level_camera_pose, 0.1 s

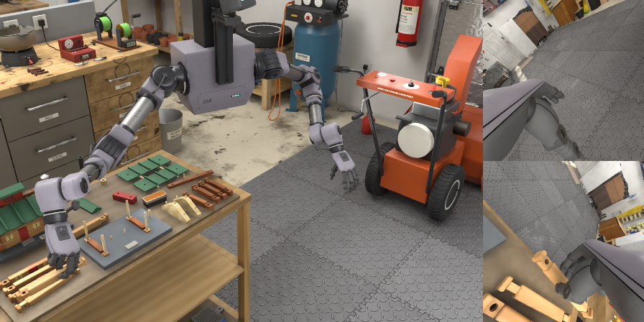R -505 926 1026, -32 93 -18, 73 12 -68, 12, tips 14 35 124, 22 62 125, 5 61 125, -12 41 59, -27 38 54. L 416 1111 1768, 0 100 0, -45 0 89, 96, tips 15 12 123, 26 -105 124, 5 -106 125, -16 -106 122, -40 -102 103. Base. Camera 1755, 0 49 87, 100 1 0
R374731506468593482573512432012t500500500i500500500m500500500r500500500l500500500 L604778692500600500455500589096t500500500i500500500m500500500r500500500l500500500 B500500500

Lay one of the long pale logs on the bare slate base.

R374722506469593483573512432000t505535482i498481492m500481491r500500498l500501498
